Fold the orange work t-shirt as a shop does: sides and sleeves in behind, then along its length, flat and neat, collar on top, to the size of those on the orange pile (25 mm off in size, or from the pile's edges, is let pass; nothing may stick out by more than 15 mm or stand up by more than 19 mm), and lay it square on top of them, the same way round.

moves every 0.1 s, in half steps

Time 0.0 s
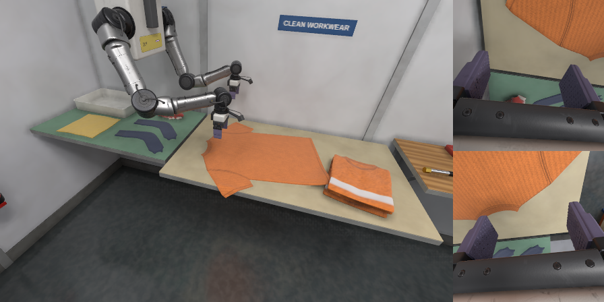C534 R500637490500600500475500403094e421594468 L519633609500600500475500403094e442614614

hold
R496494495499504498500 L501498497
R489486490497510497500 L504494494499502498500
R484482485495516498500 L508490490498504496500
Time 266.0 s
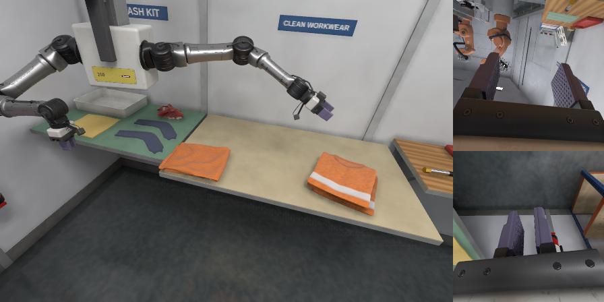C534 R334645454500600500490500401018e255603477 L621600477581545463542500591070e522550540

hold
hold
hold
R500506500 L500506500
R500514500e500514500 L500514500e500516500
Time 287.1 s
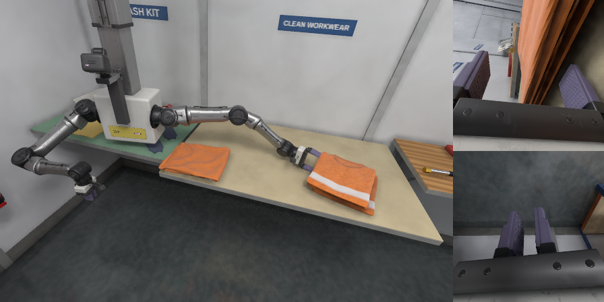C534 R334724454500600500490500401018e255682477 L631674486583509445493600505094e522630526

L531500481
L527502483
L520502486
L510502493
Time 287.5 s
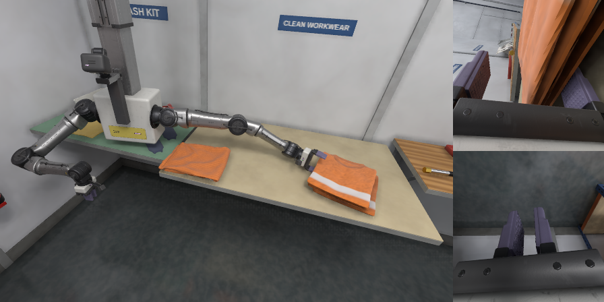C534 R334724454500600500490500401018e255682477 L636674482583509445493600505094e523641520

L503500497
L502500499
hold
hold
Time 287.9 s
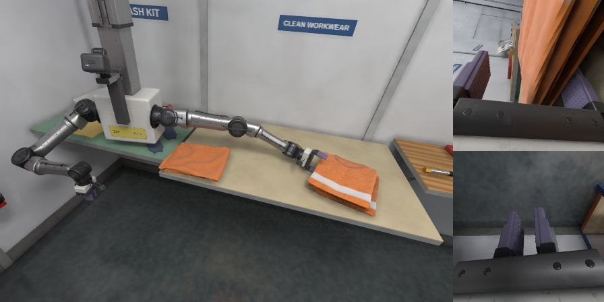C534 R334724455500600500490500401018e255682477 L637674482583509445493600505094e522642519

L499500498500500500460
L499500498500500500460
L500500500500500500460
hold
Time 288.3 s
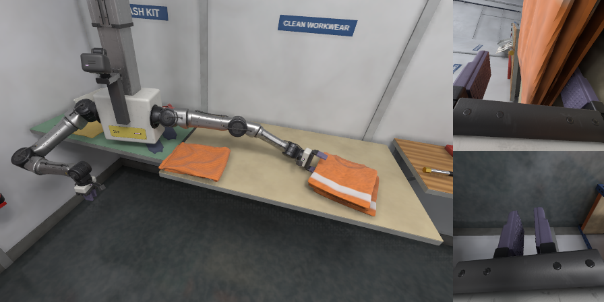C534 R334724454500600500490500401018e255682477 L637674482583509445492600505093e522642519

L502500499500500500460
L502498499499500498460
L502498499499500498460
L500498500500500500460
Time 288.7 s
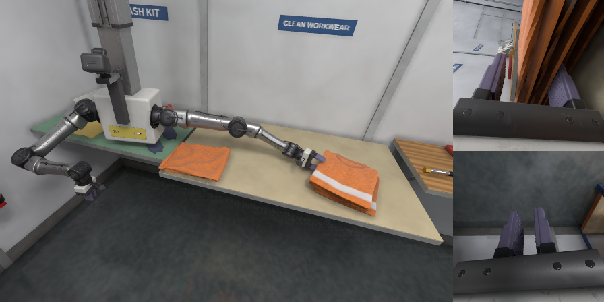C534 R334724454500600500490500401018e255682477 L637674482583508445493600505054e522643519

L500500500500500500460
L500498500500500500460
L500500500500500500461
hold
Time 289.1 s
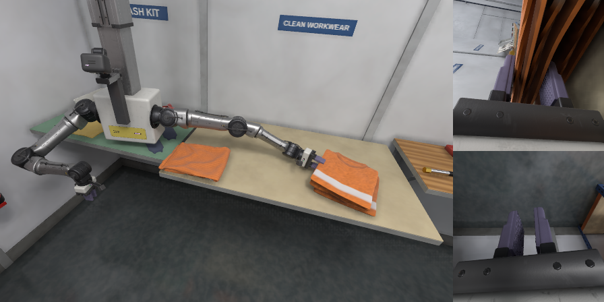C534 R334724454500600500490500401018e255682477 L637674482583508445493600505035e522642519

hold
hold
hold
hold
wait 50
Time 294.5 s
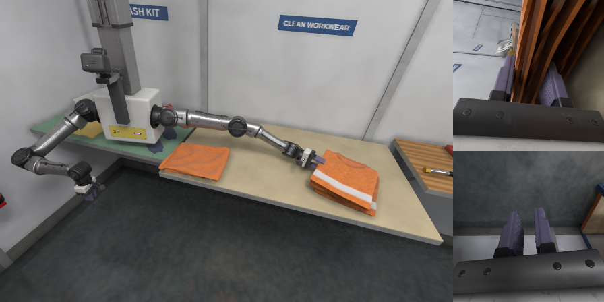C534 R334724454500600500490500401018e255682477 L637674482583509445492600505034e522642519

L500490500498500496500
L498482501497500495500
L497474503497502493500
L495472504495502494500
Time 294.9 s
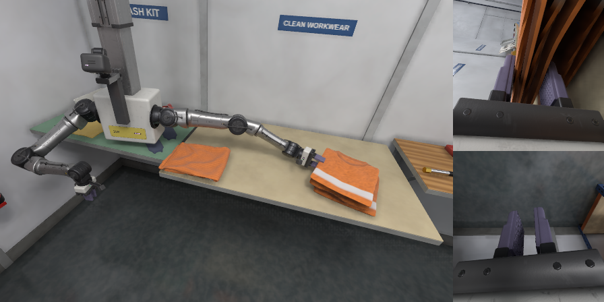C534 R334724454500600500490500401018e255682477 L636671482583506445495600504034e523639520

L490472507495500494500
L485476511495500494500
L482476513
L480478514498500496500
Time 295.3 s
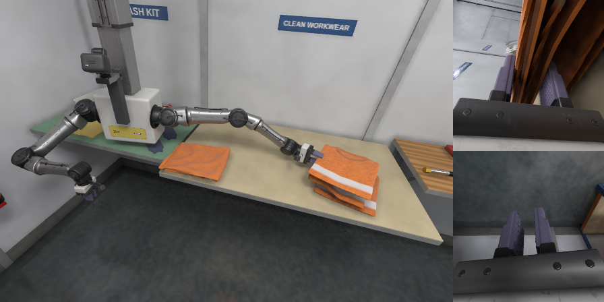C534 R334724454500600500490500401018e255682477 L633666484583502444498600501034e523630525

L482478513497500495500
L485480511
L486482508498500496500
L490486507498500496500
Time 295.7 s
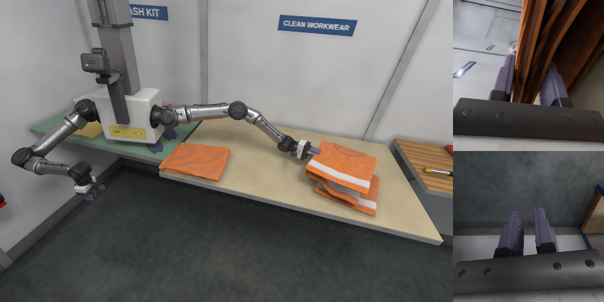C534 R334724454500600500490500401018e255682477 L629662487583500445501600501034e521622530

L495492504497500497500
hold
hold
hold
hold
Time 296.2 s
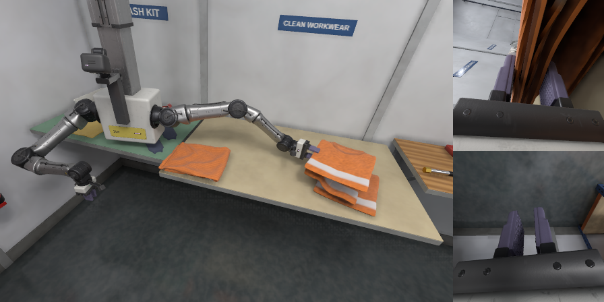C534 R334724454500600500490500401018e255682477 L629661487583499445501600499034e521621531

hold
hold
hold
hold
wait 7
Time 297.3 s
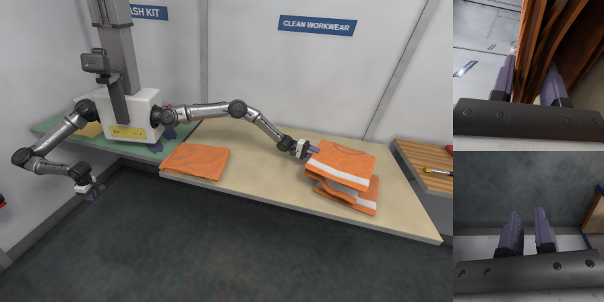C534 R334724454500600500490500401018e255682477 L629661487583499445501600499034e521621531

hold
hold
hold
hold
hold
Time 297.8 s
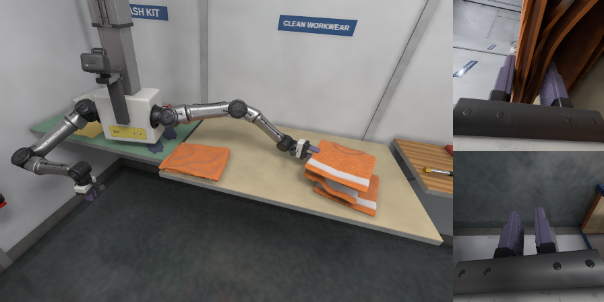C534 R334724454500600500490500401018e255682477 L629661487583499445501600499034e521621531

hold
hold
hold
hold
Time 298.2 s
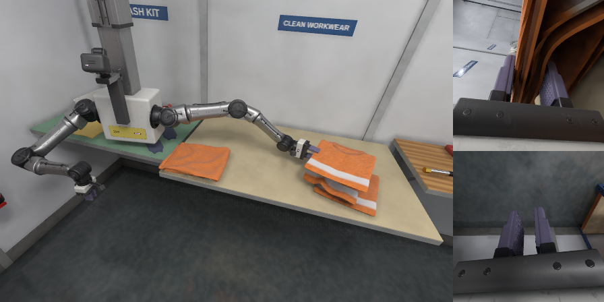C534 R334724454500600500490500401018e255682477 L629661487583499445501600499034e521621531

hold
hold
hold
hold
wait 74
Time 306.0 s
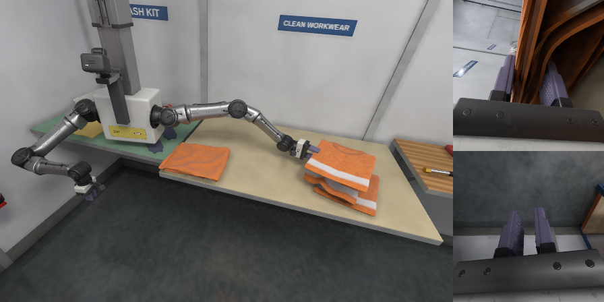C534 R334724454500600500490500401018e255682477 L629661487583499445501600499034e521621531

L505498506
L510498513
L514498520
L515498524
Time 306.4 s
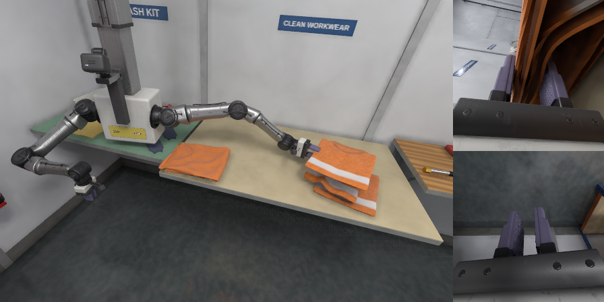C534 R334724454500600500490500401018e255682477 L631661490583499444501600499034e522623530

L518498525
L518498525
L518498525
L517498523
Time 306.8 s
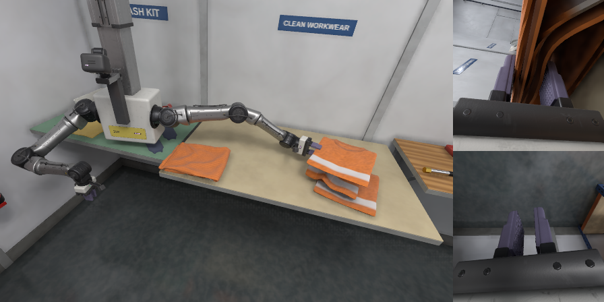C534 R334724454500600500490500401018e255682477 L634661496583499444501600499034e522626529

L515500519
L512498517
L507498510
hold
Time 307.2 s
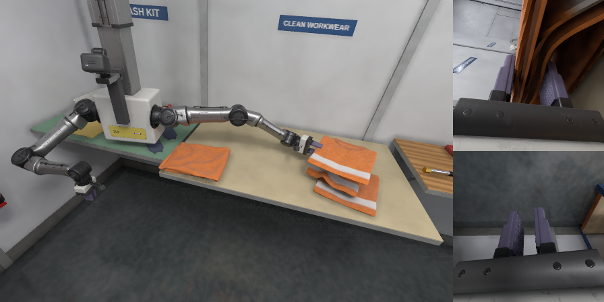C534 R334724454500600500490500401018e255682477 L636661499583499444501600499034e522630528

hold
L502498499
hold
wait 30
R502492499e500492500 L500492500e500494500
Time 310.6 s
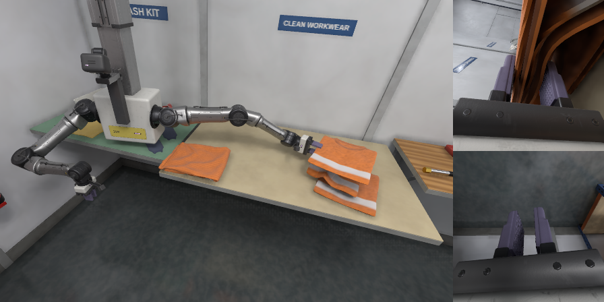C534 R334724454500600500490500401018e255682477 L636661499583499445501600499034e523630528

R502484499e500482500 L500482500e500484500
R500474500e500474500 L502470499e500476500
R500466500e500468500 L502464499e500468500
R502458499e500460500 L500454500e501460502
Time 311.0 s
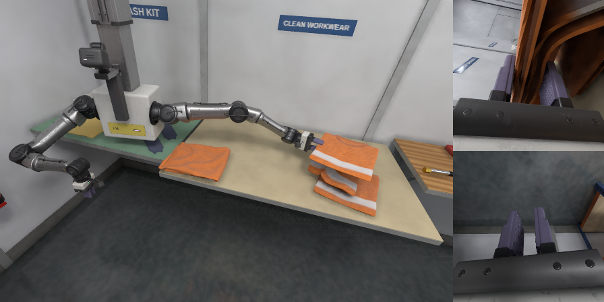C534 R334717454500600500490500401018e255677476 L636655499583499445501600500034e522624528

R502452499e499454498 L500448500e499452503
R500450500e499454498 L502448499e499454503
R500456500e500458500 L502454499e500460500
R500460500e500460500 L500458500e500462500
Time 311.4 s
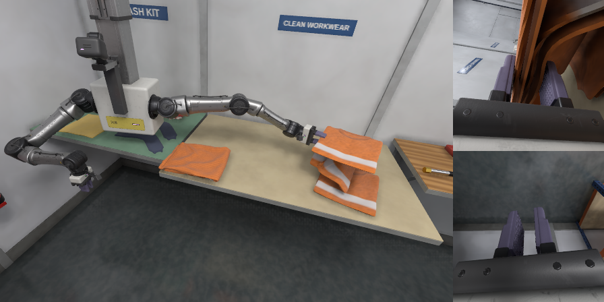C534 R334707454500600500490500401018e255667476 L636644499583499445501600499034e522614529

R502460499e500460500 L500458500e500462500
R502458499e500460500 L500456500e500460500
R502460499e500460500 L502458499e499462498
R501460502e500460500 L502458499e500464500
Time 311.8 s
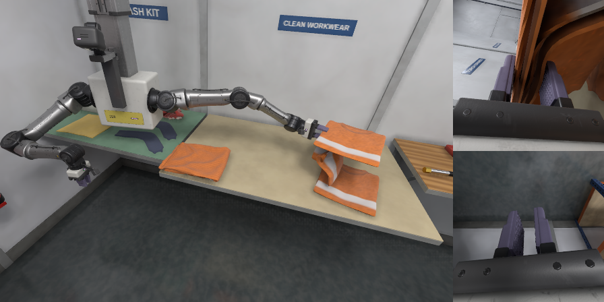C534 R334698454500600500490500401018e255658476 L636635499583499445501600500034e522605529

R500462500e500460500 L500458500e500464500
R500462500e500462500 L501460502e500464500
R502464499e500462500 L502462499e500466500
R502464499e501462502 L502460499e501464497
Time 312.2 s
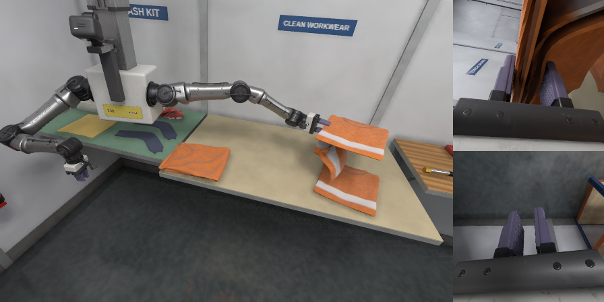C534 R334690454500600500490500401018e255649476 L636627499583499445501600499034e522597529

R500460500e501460502 L500458500e501460497
R500458500e500458500 L500456500e500458500
R500458500e499458498 L502454499e501460502
R502462499e500460500 L502458499e500464500
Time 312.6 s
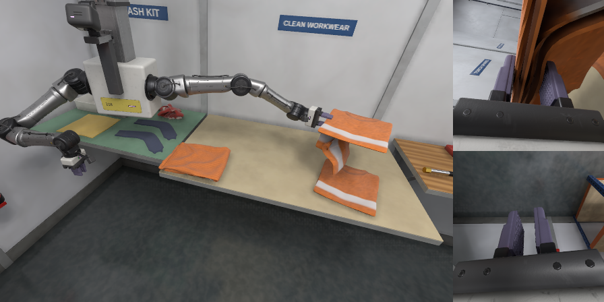C534 R334680454500600500490500401018e255640476 L636617499583499445501600499034e522588529

R502460499e500460500 L500458500e500462500
R503460501e500460500 L500458500e500462500
R500460500e500460500 L500458500e500462500
R500460500e500462500 L502460499e500464500
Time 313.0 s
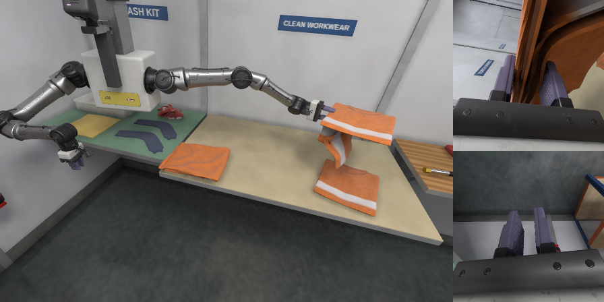C534 R334672454500600500490500401018e255631476 L636609499583499445501600499034e522579529

R500464500e501464502 L502462499e502466499
R502462499e501460502 L500460500e501464497
R502464499e501458502 L500460500e501462497
R502470499e501462502 L502466499e501470497
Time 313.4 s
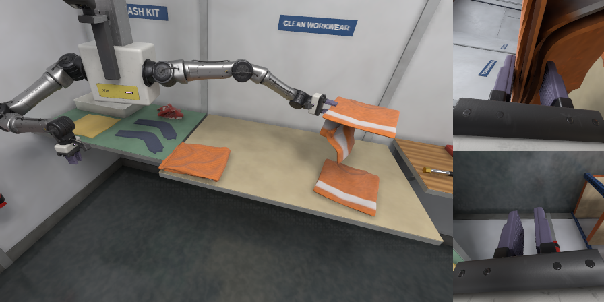C534 R334664454500600500490500401018e255623476 L636601499583499445501600500034e522570528

R501480502e501476502 L502478499e501480497
R500488500e500488500 L500488500
R500496500
hold
hold
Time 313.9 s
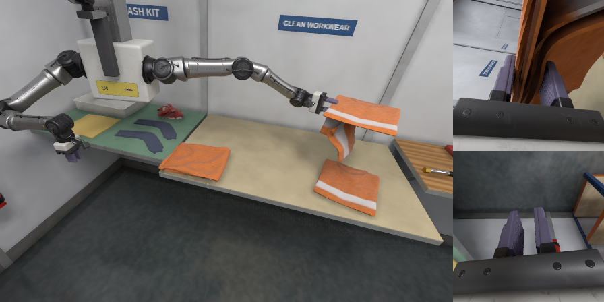C534 R334662454500600500490500401018e255619477 L636599499583499445501600499034e523567528

hold
hold
L488500508
L473504513499498498500
L463506515
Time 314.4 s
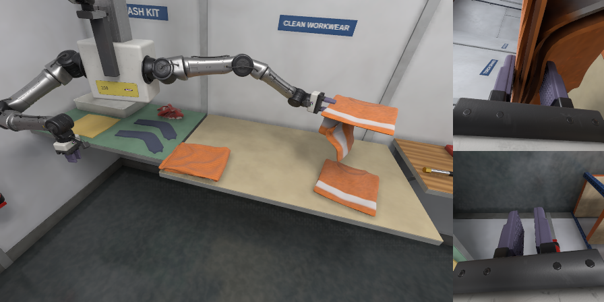C534 R334662454500600500490500401018e255619477 L633600500584499445501600500034e522563531

L459508517499498498500
L454508519499498498500
L448510522499498498500
L445512523499498498500
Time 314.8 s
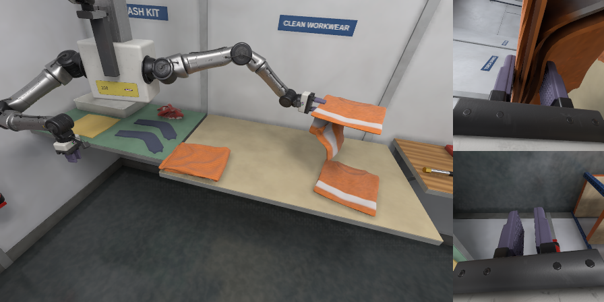C534 R334662454500600500490500401018e255619477 L623602504585499447501600500034e519553537

L442514522500496500500
L438514524
L436514527499498498500
L435516530499496498500
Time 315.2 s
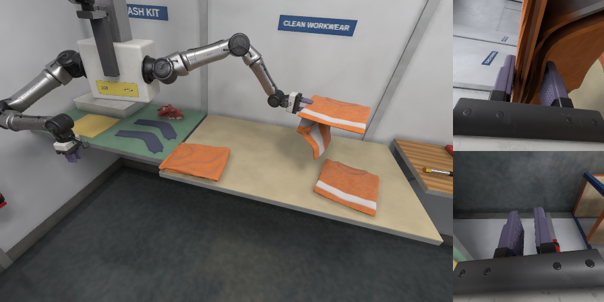C534 R334662454500600500490500401018e255619477 L609605510586499449501600500034e516544542

L435518530499496498500
L435520530499496498500
L435522532499496498500
L437522531499496498500
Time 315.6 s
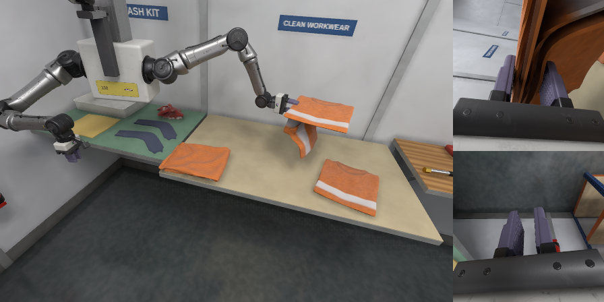C534 R334662454500600500490500401018e255619477 L594610517588499453501600500034e513539546

L437522531
L441520529499496498500
L443520528
L446520527497498499500
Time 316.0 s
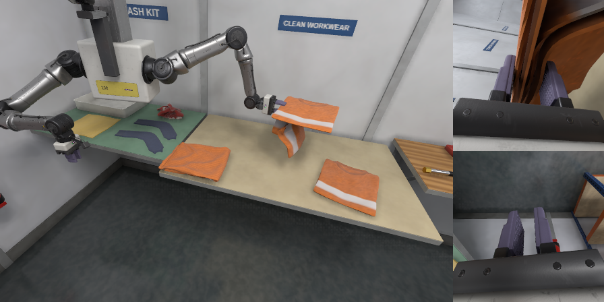C534 R334662454500600500490500401018e255619477 L581614523589499455501600500034e512538548

L450518525497498499500
L455516521499496498500
L458514519
L464512518500498500500
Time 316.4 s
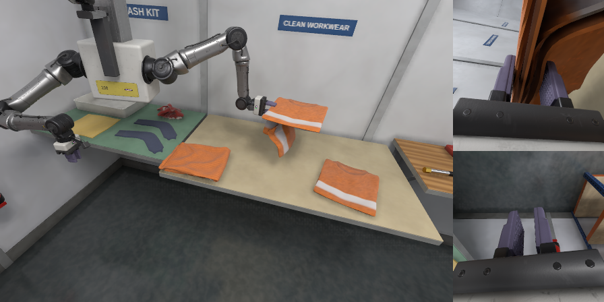C534 R334662454500600500490500401018e255619477 L572618528591499457501600500034e512539550

L472510515
L484506508
hold
hold
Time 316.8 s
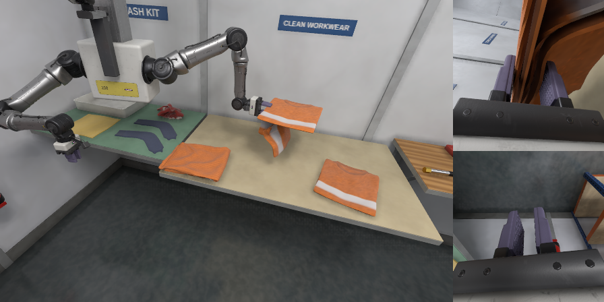C534 R334662454500600500490500401018e255619477 L566620530591499458501600500034e512539550

hold
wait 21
R500500500 L500498500
L499498498
L500498496 B500499502
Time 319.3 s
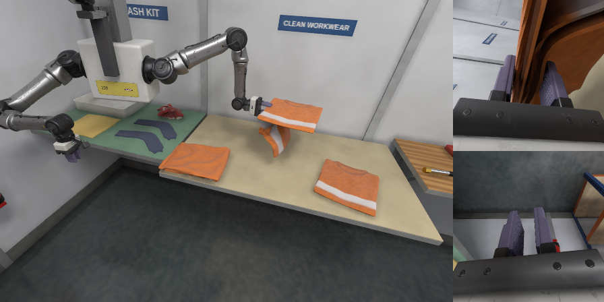C534 R334662454500600500490500401018e255619477 L566620530591499458501600500034e512539550

L502498495
L499498494 B501500503
L502496490498502496500 B501500504
L501498488 B501500505
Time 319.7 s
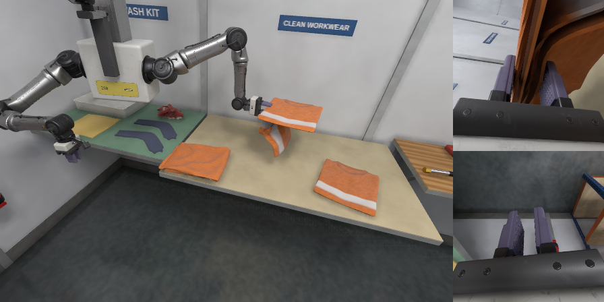C534 R335662454500600500491500400018e256619475 L566620530591499458501600499034e512539551

L499500487499502498500 B500500505
L500498485 B500500505
L500498485499504498500 B501500506
L501498484 B501500507
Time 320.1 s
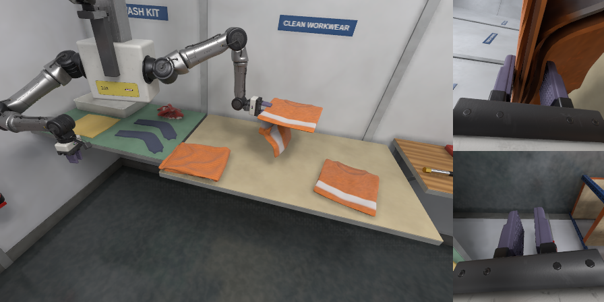C534 R336662453500600500493500400018e257619473 L566620530591499458501600499034e512539552

L500498480499504498500 B501500508
L500498480 B501499508
L500498480499504498500 B502499509
L498498477499504498500 B502500509
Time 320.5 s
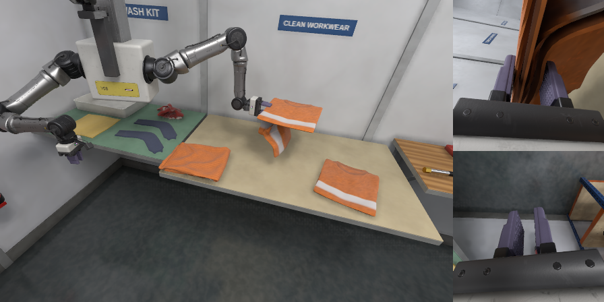C534 R338662451500600500495500400018e258619470 L566620530591499458501600500034e512539554

L501498473499504498500 B502500510
L501498473499504498500 B502500511
L498498472499504498500 B502499512
L499498470499504498500 B501499512
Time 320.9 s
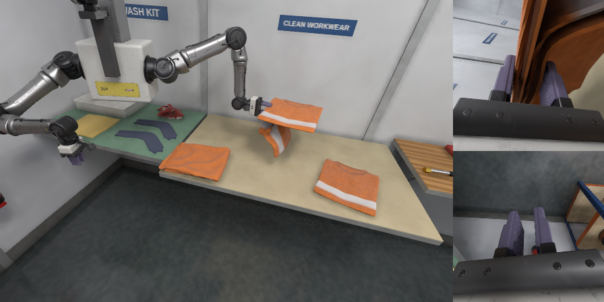C534 R341662449500600500499500400018e261619465 L566620530591499459501600500034e512540557

L499500470499506498500 B502500513
L501498469499506498500 B502500513
L502496466499506498500 B502499514
L497500464499506498500e503506501 B502499514
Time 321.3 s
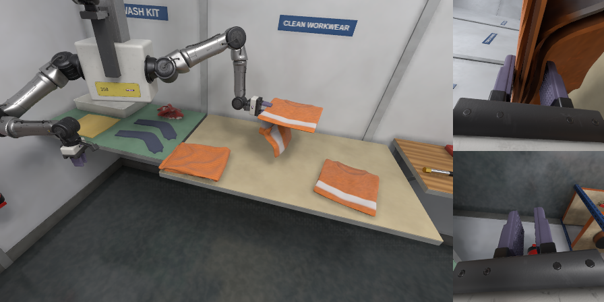C534 R345662447500600500503500400018e264619460 L566620530591499458500600500034e511540560

L497500464501506497500 B503499515
L500498462499506498500 B503499516
L501496460499506498500 B503499517
L499498459499506498500 B502499517
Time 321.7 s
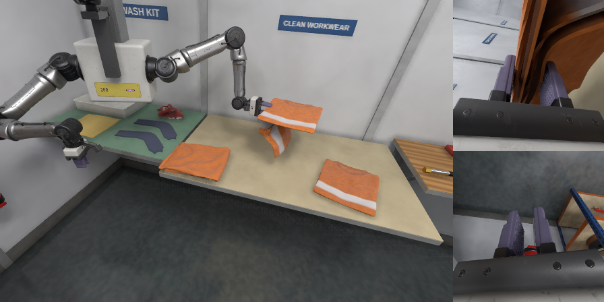C534 R349662445500600500508500400018e267619454 L566620530591500458501600500034e511541565

L499498459498508496500 B502499517
L499498459498508496500 B503499517
L500498456499508498500 B503499518
L501498453500508500500 B503499519
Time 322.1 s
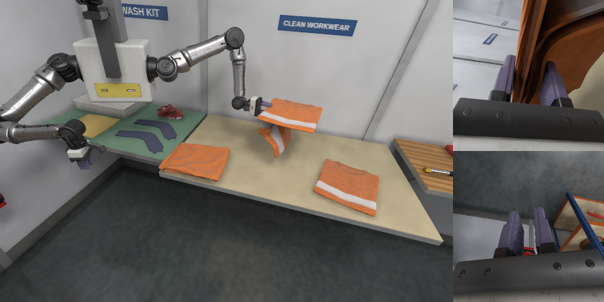C534 R354662443500600500513500401018e272619447 L566620530591499458501600500034e510542570

L499498454499508498500 B503499519
L499498454498508496500 B503498520
L500498452499508498500 B503498520
L499500450499508498500 B504499521
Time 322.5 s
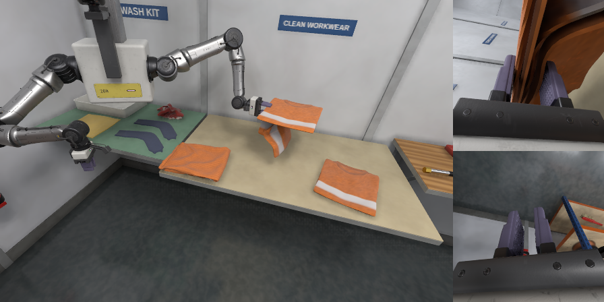C534 R359662441500600500519500402018e277619440 L566620530591499458501600500034e509544575

L501498449499508498500 B504498521
L503496448499508498500 B503498521
L497498451499508498500 B504498521
L500498447499510498500 B504498522
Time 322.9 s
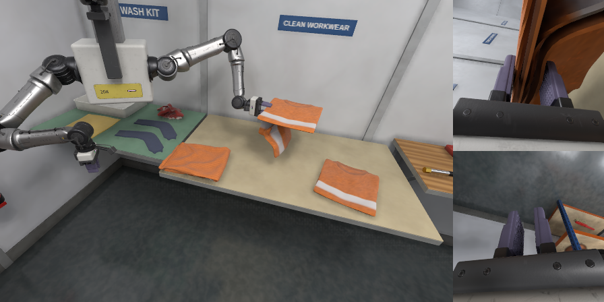C534 R365662438500600500526500403018e283619432 L566620530591499458501600500034e508546580

L501498445499510498500 B504498523
L502498446499508498500e509520496 B503498523
L500498447499508498500 B503497523
L499498445499510498500 B504497523
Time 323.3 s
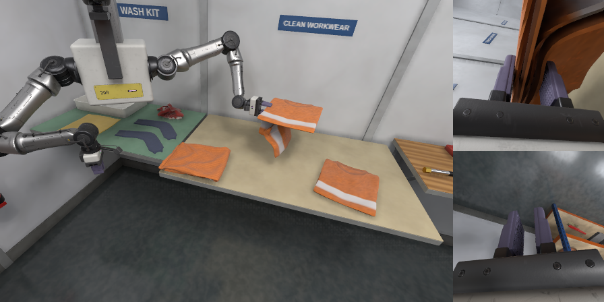C534 R371662437500600500532500405018e289619425 L566620530591499458501600500034e505550587

L500500443499510498500 B504498523
L504496441498510496500 B504498524
L502496442499510498500 B504497524
L500500443499510498500 B503497524
